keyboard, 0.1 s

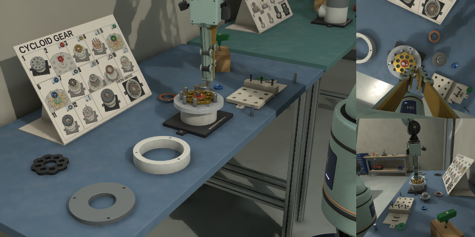R 83 510 1365, 1 100 2, 31 -2 95, 10. Base. Camera 653, -1 44 90, 100 2 0

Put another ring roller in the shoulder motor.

> f5 x10
